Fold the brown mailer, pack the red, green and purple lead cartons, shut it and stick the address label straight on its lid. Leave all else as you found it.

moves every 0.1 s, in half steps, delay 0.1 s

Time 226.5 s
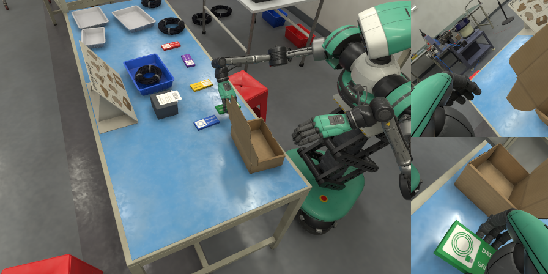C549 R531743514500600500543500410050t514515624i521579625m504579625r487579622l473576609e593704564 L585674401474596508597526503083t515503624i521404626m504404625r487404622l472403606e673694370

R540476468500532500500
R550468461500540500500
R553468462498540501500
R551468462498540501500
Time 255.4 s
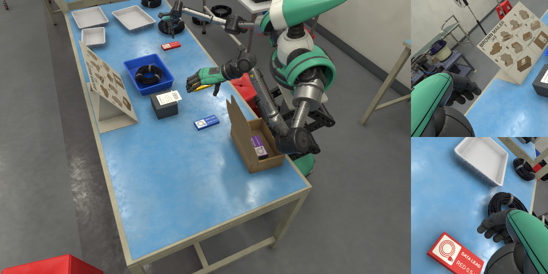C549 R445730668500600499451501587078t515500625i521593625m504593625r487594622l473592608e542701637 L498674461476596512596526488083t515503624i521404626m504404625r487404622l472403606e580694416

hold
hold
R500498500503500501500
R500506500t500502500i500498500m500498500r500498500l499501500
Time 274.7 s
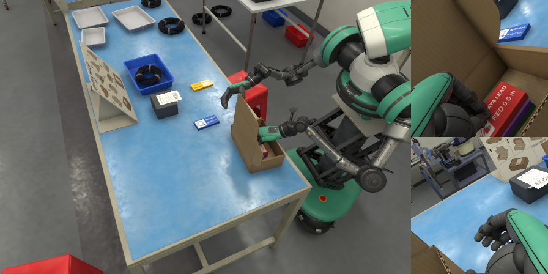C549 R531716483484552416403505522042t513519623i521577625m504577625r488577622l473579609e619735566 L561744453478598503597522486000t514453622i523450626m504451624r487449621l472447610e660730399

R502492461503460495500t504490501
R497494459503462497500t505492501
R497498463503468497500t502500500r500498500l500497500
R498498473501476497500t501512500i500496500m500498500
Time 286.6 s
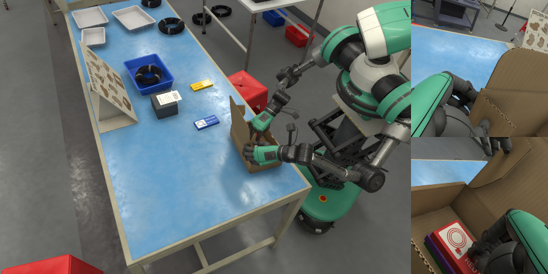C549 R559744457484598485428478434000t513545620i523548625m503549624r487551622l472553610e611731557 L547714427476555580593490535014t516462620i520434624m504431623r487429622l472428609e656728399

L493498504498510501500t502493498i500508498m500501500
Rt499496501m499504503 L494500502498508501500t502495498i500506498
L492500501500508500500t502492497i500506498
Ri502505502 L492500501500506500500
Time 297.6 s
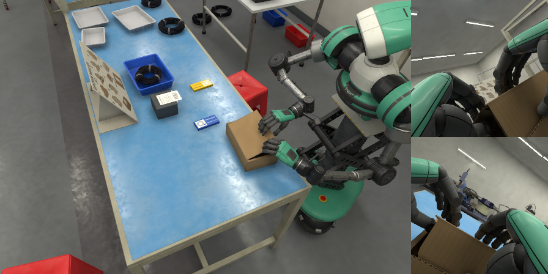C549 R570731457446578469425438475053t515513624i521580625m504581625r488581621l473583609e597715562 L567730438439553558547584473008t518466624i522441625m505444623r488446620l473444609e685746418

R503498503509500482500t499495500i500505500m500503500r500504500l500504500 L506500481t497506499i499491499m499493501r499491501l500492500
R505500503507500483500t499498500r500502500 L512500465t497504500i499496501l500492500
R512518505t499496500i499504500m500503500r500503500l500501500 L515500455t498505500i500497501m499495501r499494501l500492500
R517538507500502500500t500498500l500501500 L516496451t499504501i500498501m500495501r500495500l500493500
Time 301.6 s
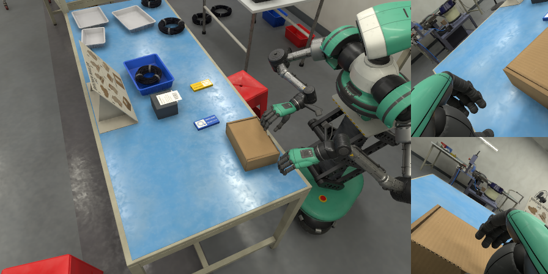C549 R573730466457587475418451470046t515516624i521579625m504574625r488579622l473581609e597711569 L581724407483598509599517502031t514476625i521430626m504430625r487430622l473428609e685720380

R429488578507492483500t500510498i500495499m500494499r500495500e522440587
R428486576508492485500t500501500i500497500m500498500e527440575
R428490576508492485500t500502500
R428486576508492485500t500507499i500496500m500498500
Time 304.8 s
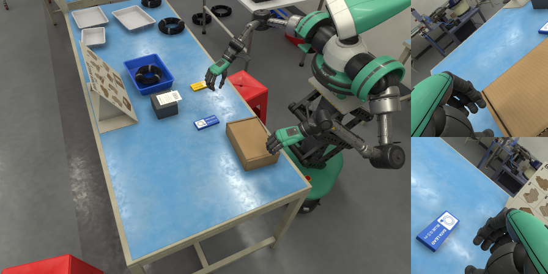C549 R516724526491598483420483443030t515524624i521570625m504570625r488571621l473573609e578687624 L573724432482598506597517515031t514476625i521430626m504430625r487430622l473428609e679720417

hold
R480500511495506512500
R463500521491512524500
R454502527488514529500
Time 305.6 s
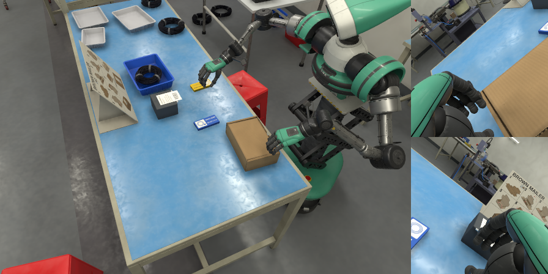C549 R503724532466591476421459455031t515524624i521570625m504570625r488570622l473573609e582688628 L573724431482598506597517515031t514476625i521430626m504430625r487430622l473428609e680720417

R453502524488514529500
R453504524488514529500
R457504522490512528500
R473504515494508519500
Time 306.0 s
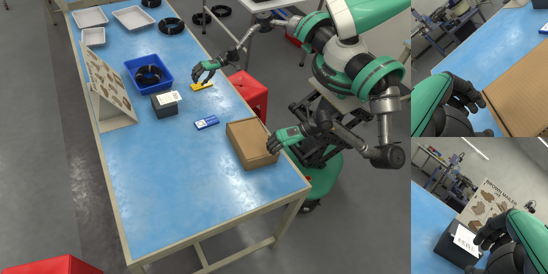C549 R493724537446580473428440466031t515524624i521570625m504570625r488570622l473573609e583692629 L573724431482598506597517515031t514476625i521430626m504430625r487430622l473428609e680720417

R489500506
hold
hold
hold
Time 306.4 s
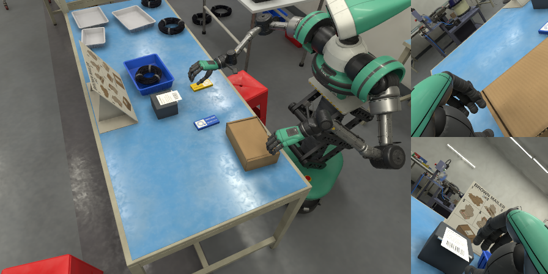C549 R489724539439574473432433471031t515524624i521570625m504570625r488570622l473573609e584695628 L573724431482598506597517515031t514476625i521430626m504430625r487430622l473428609e680720417

hold
hold
R502498499
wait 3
R480522492495500512500t500504500i500496500m500496500r500496500l500496500
R462546481489500525500t500508499i500497500m500498500l500495500e495562464
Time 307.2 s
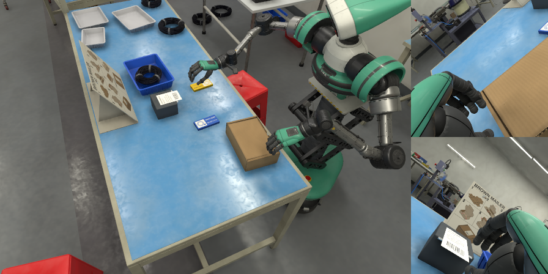C549 R489724539439574473432433471031t515524624i521570625m504570625r488570622l473573609e584695628 L573724431482598506597517515031t514476625i521430626m504430625r487430622l473428609e680720417

R454564475486498530500t500502500i500499500r500498500l500499500e497586446
R457558476486498530500t500504499i500498500m500499500r500499500l500499500e504590442
R475542487492500520500t501512497i500493499m500496499
Rt500501500i500499500m500499500
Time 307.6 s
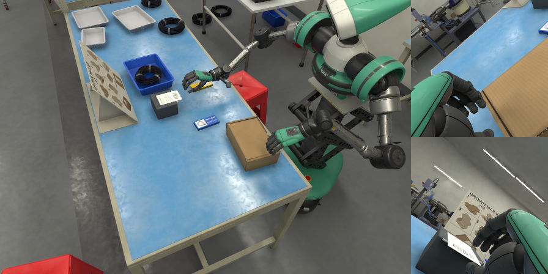C549 R479735534425557466447418477022t515530624i521566625m504567625r488567622l473570609e583710619 L573724431482598506597517515031t514476625i521430626m504430625r487430622l473428609e680719417

Rt499496501
R502498499t499492502
R497502499
R485508492499500503500
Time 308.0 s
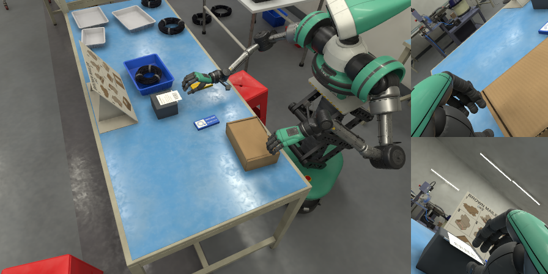C549 R479736533424556466449417478022t515529624i521566625m504566625r488567621l473569609e584713616 L573723432482598506597517515031t514476625i521430626m504430625r487430622l473428609e679720417

R474514485497500505500
R469514483
R472510484499500503500
R473502488
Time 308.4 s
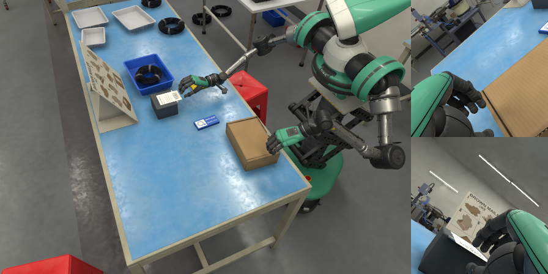C549 R473738531423554466451416478023t515528624i521566625m504566625r488567621l473569609e582717611 L573724431482598506597517515031t514476625i521430626m504430625r487430622l473428609e680720417

R475502489
hold
R495500497
hold
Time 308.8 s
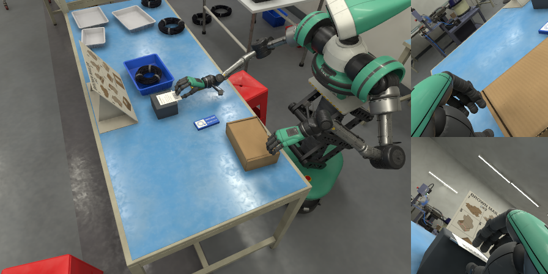C549 R469739529423553466451415479023t515528624i521566625m504566625r488567621l473569609e580718605 L573724431482598506597517515031t514476625i521430626m504430625r487430622l473428609e680720417

Rt500503500i500498500m500497500r500497500l500497500
Rt500506500i500496500m500495500r500495500l500495500
Ri500496500r500495500l500495500
Rt500505500i500496500m500495500r500495500l500494500
Rt500504500i500496500m500495500r500495500l500494500
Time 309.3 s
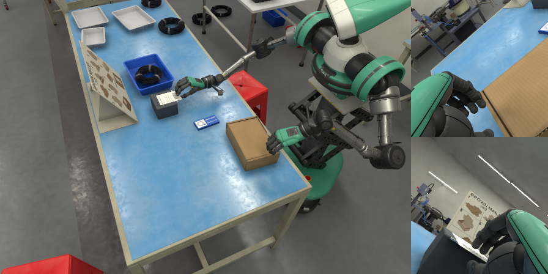C549 R469739529423553466451415479015t515533624i521563625m504562625r488562622l473565610e580719605 L573724431482598506597517515031t514476625i521430626m504430625r487430622l473428609e680720417

Rt500504500i500496500m500495500r500495500l500494500
Rt500505500i500495500m500495500r500495500l500494500
Rt500505500i500495500m500495500r500495500l500494500
Rt500505500i500495500m500500499r500495500
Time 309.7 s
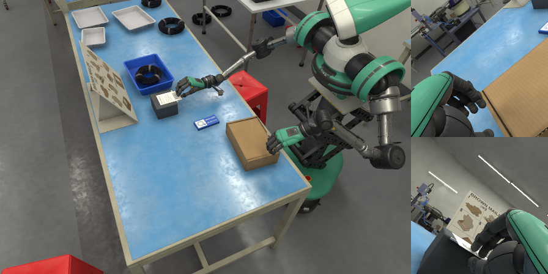C549 R469739529423553466451415479005t515537625i521558625m504557626r488556622l473557610e580719605 L573724431482598506597517515031t514476625i521430626m504430625r487430622l473428609e680720417

Rt500502500i500495500m500500499r500496500
Rt500504499i500499499m500497499r500496500l500497500
Rt501508497i500497498r500498499
Rt501511496i500496498m500496499r500497499
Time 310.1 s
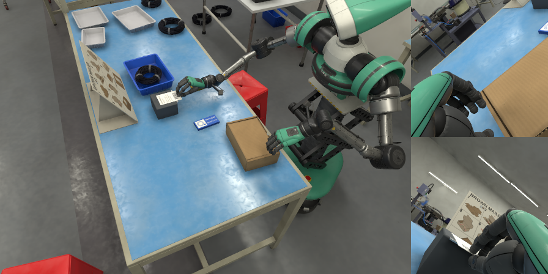C549 R469738529422553466452415479001t515539625i521555626m504556625r487552622l473553610e580718605 L573724431482598506597517515031t514476625i521430626m504430625r487430622l473428609e680720417

hold
Ri500497499
Rr501497499
hold
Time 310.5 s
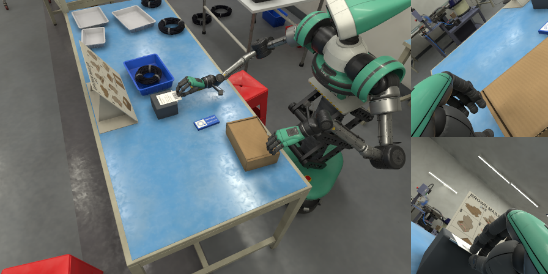C549 R469738529422553466452415479000t515540625i521554625m504555625r487552622l473551610e580718605 L573724431482598506597517515031t514476625i521430626m504430625r487430622l473428609e680720417

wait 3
R501488504
R504474505
R508462506
R511454507
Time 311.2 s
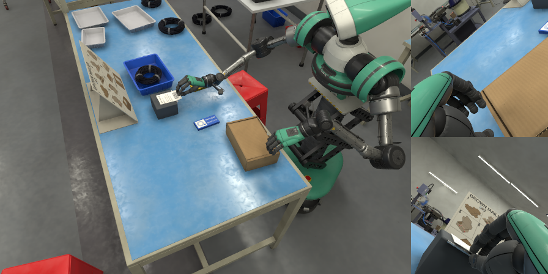C549 R469736529422553466451415479000t515541624i521554625m504554625r488551622l473551610e580718607 L573724431482598506597517515031t514476625i521430626m504430625r487430622l473428609e680720417

R513450506t500507498i500496499r500498499e497470528
R513450506
R515448508
R518448509
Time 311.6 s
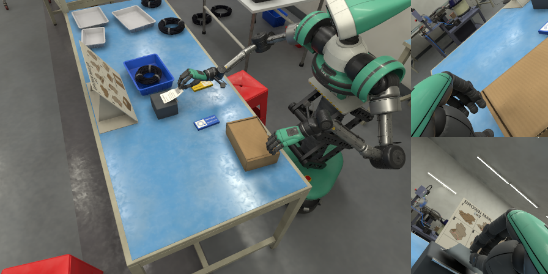C549 R472728530422553466451415479000t515542624i521555625m504553625r488549621l473551610e580712612 L573723431482598506597517515031t514476625i521430626m504430625r487430622l473428609e680720417

R522442510
R526440510
R527438512
R527442512
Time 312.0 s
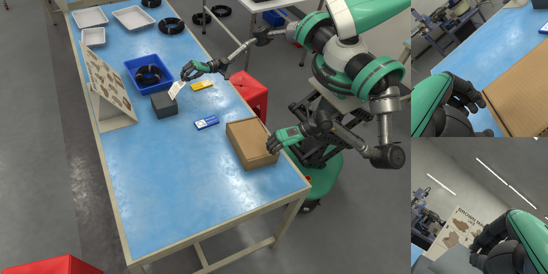C549 R477715532423553466451415479000t515542624i521554625m504554625r488549621l473551610e581706619 L573724431482598506597517515031t514476625i521430626m504430625r487430622l473428609e680720417

R517462507
R507486502
hold
hold
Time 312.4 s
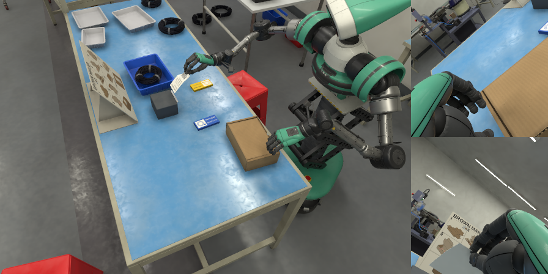C549 R480707534423553466451415479000t515542624i521554625m504554625r488549621l473551610e582701623 L573724431482598506597517515031t514476625i521430626m504430625r487430622l473428609e680720417

hold
hold
B499507498
B498519494
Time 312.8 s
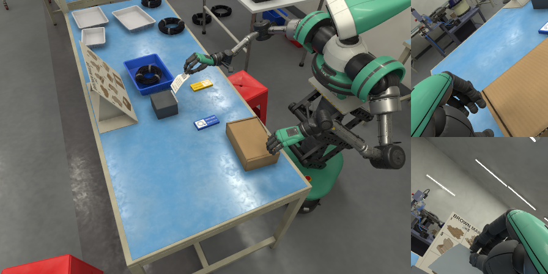C549 R480707534423553466451415479000t515542624i521554625m504554625r488549621l473551610e582701623 L573724431482598506597517515031t514476625i521430626m504430625r487430622l473428609e680720417

B497533489
B495543486
B494549485
B495551484
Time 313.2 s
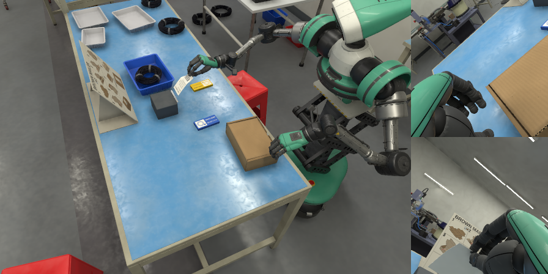C549 R485708530422553467451415480000t515542624i521554625m504554625r488549621l473551610e590701615 L575723426482598506598517512031t514476625i521430626m504430625r487430622l473428609e682720406

B495549484
B496543486
B497532490
Rt500505498i499495498m500497499 B498520494
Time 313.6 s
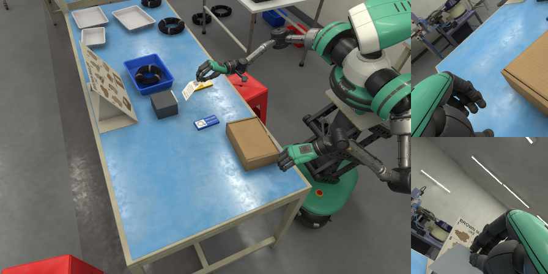C549 R496707519420553471450415482000t515542624i521554625m504554625r488549621l473551610e603701601 L582724410482598507598517508031t514476625i521430626m504430625r487430622l473428609e686720388

hold
hold
hold
hold
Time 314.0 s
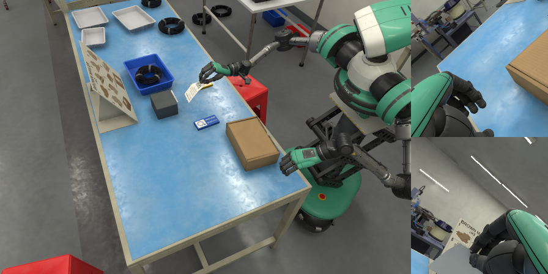C549 R498707517420553472450415483000t515542624i521554625m504553625r488549621l473551610e606701597 L583724407482598508598517507031t514476625i521430626m504430625r487430622l473428609e687720383

hold
R502498499
hold
hold
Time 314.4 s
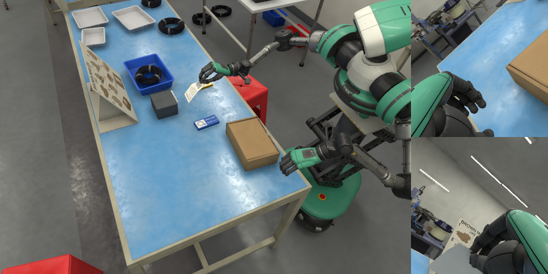C549 R498707516420553472450415483000t515542624i521554625m504553625r488549621l473551610e606701597 L583724407482598508598517507031t514476625i521430626m504430625r487430622l473428609e687720383

hold
hold
R529502474 L470492518500512500500t501497500i500503500m500502500r500502500l500502500
R559506449 L438486535500526500500t501494500i500506500m500505500r500505500l500505500
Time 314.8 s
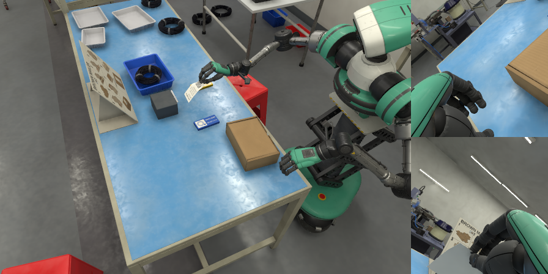C549 R498707517420553472450415483000t515542624i521554625m504553625r488549621l473551610e607701597 L583724407482598507598517507031t514476625i521430626m504430625r487430622l473428609e687720383

R573510434 L420482545500532500500i500506500m500505500
R571508435501500497500 L420484545501532502500t500495500i500506500m500505500r500505500l500505500
R571508435e493516483 L422482546501532502500t500496500i500506500m500505500r500505500l500505500
R572506437e491520480 L428482542501532502500t500496500i500506500m500505500r500505500l500505500
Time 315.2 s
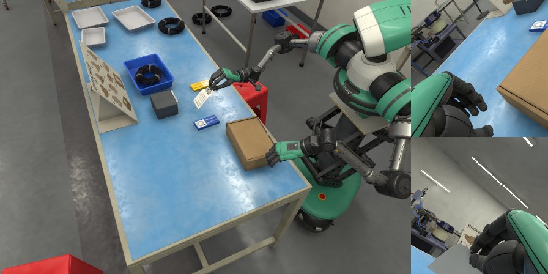C549 R512709505420554472449416483000t515542624i521554625m504553625r488549621l473551610e607704596 L568721415485598511598516487019t515471625i521437626m504435625r487435622l473433609e670719386

R574506436e491526473 L454488527501520502500t500495500i500506500m500505500r500505500l500505500
R574508436 L483494512t500495500i500506500m500505500r500505500l500505500
R573506434 Lt500495500i500507500m500505500r500505500l500505500
R573506434501500497500 Lt500495500m500505500r500505500l500505500
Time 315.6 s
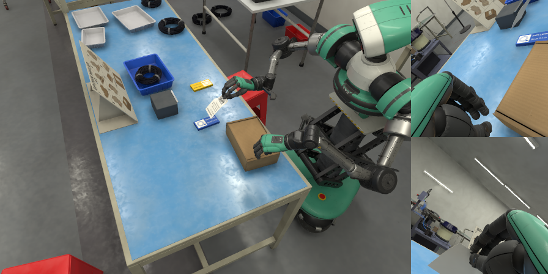C549 R525711494421554472449416482000t515542624i521554625m504553625r488549621l473551610e605709591 L558719421487598513595516473009t515466625i521443626m504441625r487440622l473438609e658717390

R571508435e490538451 Lt499495500i500504499m500505500r500505500l500505500
R572508437e491536446 Lt499495500m500505500r500505500l500505500
R572508437e495538441 L500500500t500495498i500503498m500502499
R574506436e500540435 Lt502486495i499508497m500503498
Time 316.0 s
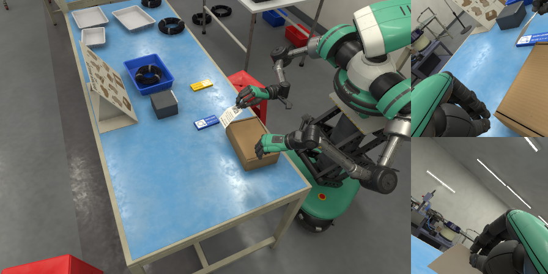C549 R540712480421555473448417482000t515542624i521554625m504553625r488549621l473551610e604718580 L559718421486598513595517473000t515461625i521449626m504447626r487446622l473445609e659717390

R574506436502500499500e501538432 Lt502484493i499510496m500503498
R567508440e504534434 Lt501494498i499505499m500501500
R542504461 Lt501498500i500503499m500500501
R517502486 Lt501499500
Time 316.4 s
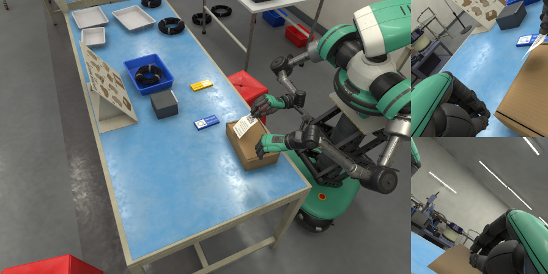C549 R556714465421556473448417482000t515542624i521554625m504553625r488549621l473551610e604725567 L559718421486598513595517473000t514456623i521448626m504449624r487449622l473447609e659717390

hold
Lt501497499i500500499
Lt501497499
Li500499500
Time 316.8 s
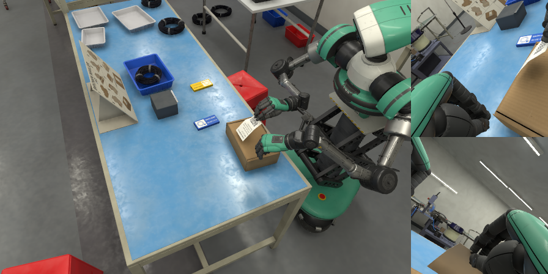C549 R558714464421556473447417482000t515542624i521554625m504553625r488549621l473551610e604727565 L559718421486598513595517473000t514460625i521451625m504449625r487449622l473447609e659717390

hold
hold
hold
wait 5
R504512494507504502500t499506498m501497498 L492504515496514499500
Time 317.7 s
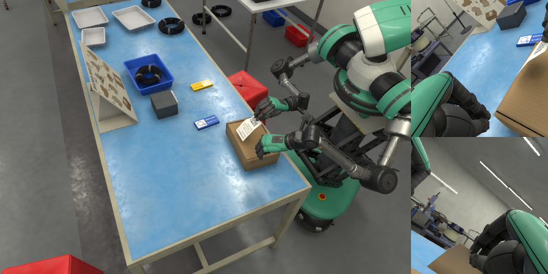C549 R558714464421556473447417482000t515542624i521554625m504553625r488549621l473551610e604727565 L559718421486598513595517473000t514460625i521451625m504449625r487449622l473447609e659717390

R510522491512506505500 L483508531491530497500
R508526493509504503500 L478512541490536495500t501497498
R504524499 L478512541490536495500
R505522503 L480510542491534497500t501496498
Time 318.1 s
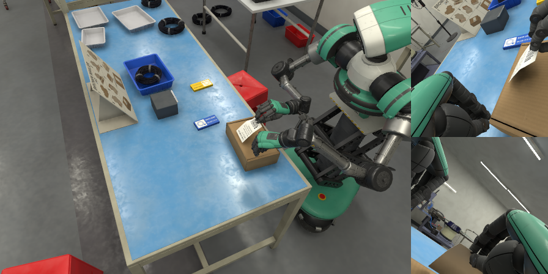C549 R560718463420555479449417478000t515542624i521554625m504553625r488549621l473551610e605728562 L556720426490599511589513457000t514460624i521451625m504449625r487449622l473447609e653715392

R509522503 L481508540489534497500t501495499
R514524504 L479510540489534497500
R516524505 L479512540490536495500
R515526506e505502509 L479512540490536495500i501499500m500501499
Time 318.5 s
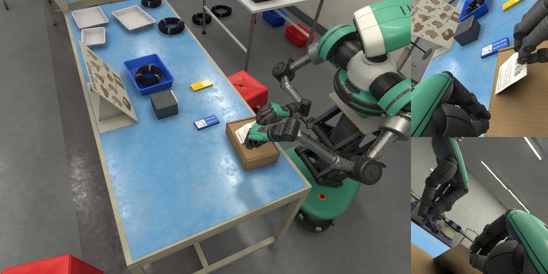C549 R561723463420556479448417478000t515542624i521554625m504553625r488549621l473551610e607729564 L552723435495600505576507435000t513460624i521451625m504449625r487449622l473447609e644712397

R512528505 L480510542491532497500
R512530505 L482518554493520498500t501496498
R512528505 L486526568
R508518504 L487530576i500498500
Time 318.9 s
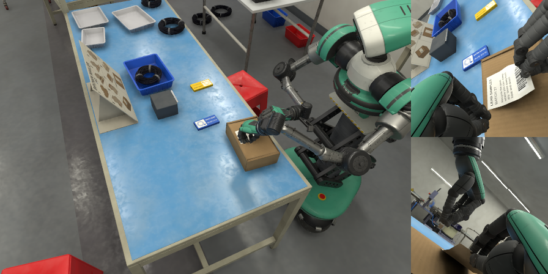C549 R564728464420556479448417478000t515542624i521554625m504553625r488549621l473551610e608730565 L548725442499600499560500420000t514460624i522452625m504450625r487449622l473447609e635708404

L488530573t501496499
L494534552
L499536528
L503536510
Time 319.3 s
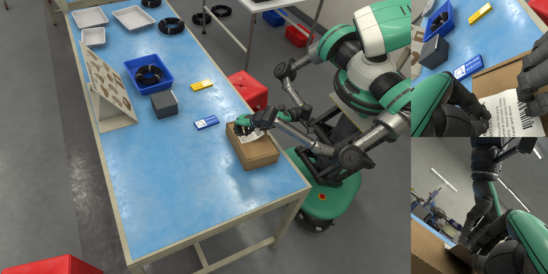C549 R565731465420556479448417478000t515542624i521554625m504553625r488549621l473551610e609731566 L545732458499600499559499420000t514460624i522452625m504450625r487449622l473447609e632711411

L503530503
L502520499
Lt502486495i500504498m501503499
Lt504475489i499510495m501506497
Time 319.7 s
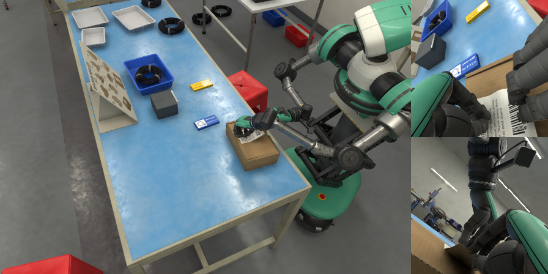C549 R565731464420556479449417478000t515541624i521554625m504553624r488549621l473551610e609731566 L546736459498600499560500420000t513460623i522452625m504450625r487449622l473447609e634713412

Lt505470485i498513493m501507496
Rt500505499i500497499m500498499 L500518500i498511494
Rt500502500i500499500m500499500 Lt506473486i498510494
Rt500499500i500501500m500501500r500501500l500501500 Lt507473487i501511494
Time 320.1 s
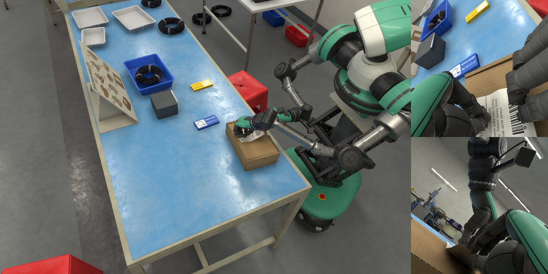C549 R565731464420556479448417478000t515541624i521554625m504553624r488549621l473551610e609731566 L546737459498600499559500420000t512456622i521454624m504450624r487449622l473447609e634713412

Ri500501500m500502500r500502500l500502500 L499516496i502511494
Rt500498500i500502500m500502500r500503500l500503500 Lt509472487
Rt500497500i500503500m500503500r500503500l500503500 Li501512494
Rt500493500i500506500m500506500r500507500l500506500
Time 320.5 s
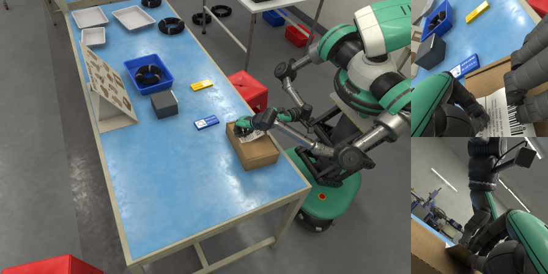C549 R565731464420556479449417478000t515540624i521555625m504555625r488551621l473553610e609731566 L546736460498600499560500420000t511455622i519453624m504449624r487449622l473447609e634713412

Rt500486499i500511500m500511500r500512500l499514500
Rt500485499m500510501r500511500l500513500 Li497512494
Rt499487498r500510501
R502498499t499492499r500506501l500505500 Lm500508497
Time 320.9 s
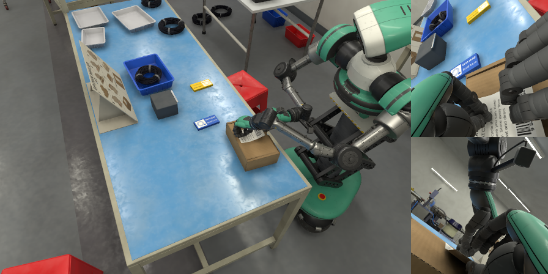C549 R565731464420556479448417478018t516530624i521563625m504563625r488560621l472563610e609731566 L545737460498600499560501420000t513453622i523454624m504449624r487449622l473447609e633713412

hold
Rt499498500
Rt500503501
Rt500505501
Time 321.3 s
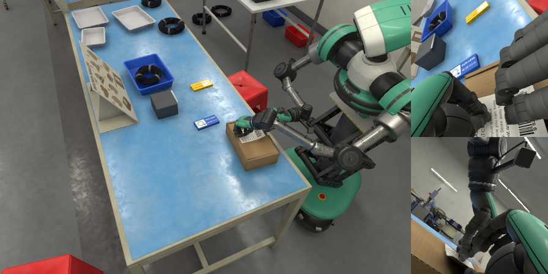C549 R565731464420555479449417478032t515520623i521567625m504567625r488567622l473570610e609731566 L546737460498600499559501420000t512453622i522454624m504449624r487449622l473447609e634713412

Rt500506501
hold
Rt500502500
hold
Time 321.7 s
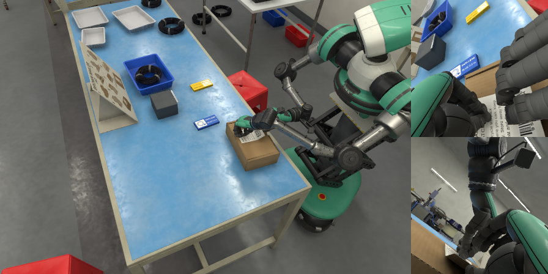C549 R565731464420556479448417478026t515526624i521567625m504567625r488567622l472570610e609731565 L546737460498600499559501420000t512452622i522454624m503449624r487449622l473447609e634713412

Lt505483492i498508496m501506498
Lt503492497i499503499m500503500
R496502499 Lt502500500i500498501m500500501
Lt504490495i499504498m500503499
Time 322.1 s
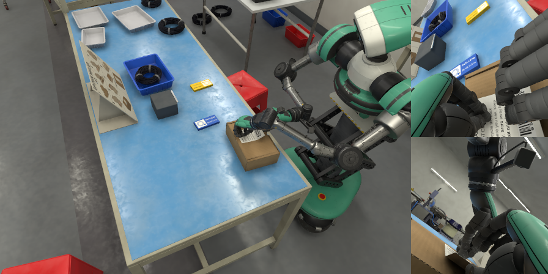C549 R565731464420556479449417478025t515526624i521567625m504567625r488567622l472570610e609731565 L546736460498600499559501420000t512453622i522454624m504449624r487449622l473447609e634713412

Lt505478489i499510495m501506498
Lt506474486i498513493m501507497
Lt506475487m501508497
Lt505479489i496509495
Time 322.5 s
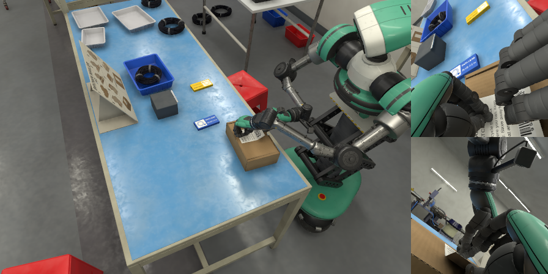C549 R565731464420556479448417478025t515526624i521567625m504567625r488567622l472570610e609731566 L546737460498600499559501420000t514450621i524456623m503449624r487449622l473447609e634713412

R504500501 L498516494i499511494
R514498504 L491514492t507480489
R523496513 L486514490m502507497
R524494524 L484514488
